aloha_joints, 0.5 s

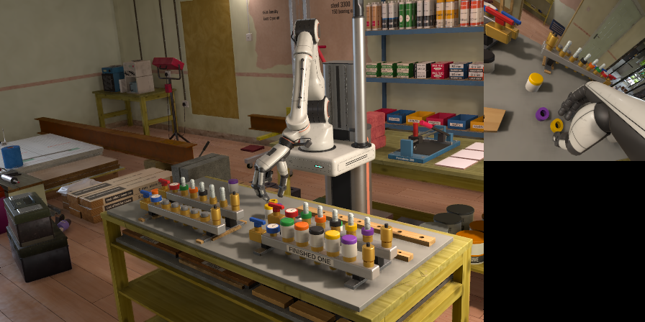R joints -27 9 140 -87 34 114, 492 116 54, -1 -1 -100, 91 -42 0, 39, tips 21 36 177, 33 96 178, 9 96 178, -14 57 94, -30 56 84. Torso joints 535. Base. Camera 1916 1473 742, -66 -70 -27, -71 70 -8
[-0.469, 0.164, 2.439, -1.517, 0.586, 1.981, 0.29, 0.021, 0.036, 0.177, 0.033, 0.096, 0.178, 0.009, 0.096, 0.178, -0.014, 0.057, 0.094, -0.030, 0.056, 0.084, 0.535, 0.000, 0.000, 0.000]

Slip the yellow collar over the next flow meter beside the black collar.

[-0.470, 0.209, 2.438, -1.595, 0.578, 2.076, 0.21, 0.021, 0.042, 0.177, 0.033, 0.090, 0.178, 0.009, 0.090, 0.178, -0.014, 0.057, 0.094, -0.030, 0.056, 0.084, 0.535, 0.000, 0.000, 0.000]
